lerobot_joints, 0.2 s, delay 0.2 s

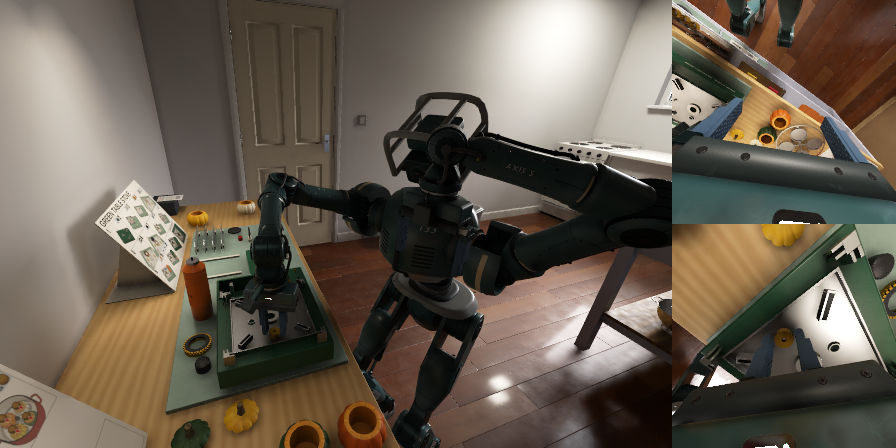R joints 111 18 -108 79 -69 82 14, 515 -66 100, 1 0 -100, 68 -73 0, 31. L joints 155 42 -110 107 142 -102 62, 309 171 327, 0 0 -100, 0 100 0, 110. Torso joints 314. Base. Camera 777 419 618, -62 -67 -42, -74 67 2
{"right_j1.pos": 110.6, "right_j2.pos": 17.9, "right_j3.pos": -108.5, "right_j4.pos": 79.1, "right_j5.pos": -68.7, "right_j6.pos": 82.3, "right_j7.pos": 13.9, "right_grip.pos": 28, "left_j1.pos": 154.6, "left_j2.pos": 41.7, "left_j3.pos": -109.9, "left_j4.pos": 106.6, "left_j5.pos": 141.6, "left_j6.pos": -102.0, "left_j7.pos": 62.0, "left_grip.pos": 100, "t1.pos": 314.4, "forward.pos": 0.0, "left.pos": 0.0, "turn_left.pos": 0.0}

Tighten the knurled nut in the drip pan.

{"right_j1.pos": 106.8, "right_j2.pos": 18.9, "right_j3.pos": -102.7, "right_j4.pos": 79.3, "right_j5.pos": -73.4, "right_j6.pos": 85.8, "right_j7.pos": -37.9, "right_grip.pos": 28, "left_j1.pos": 154.5, "left_j2.pos": 41.7, "left_j3.pos": -109.9, "left_j4.pos": 106.6, "left_j5.pos": 141.6, "left_j6.pos": -102.0, "left_j7.pos": 62.0, "left_grip.pos": 100, "t1.pos": 314.4, "forward.pos": 0.0, "left.pos": 0.0, "turn_left.pos": 0.0}
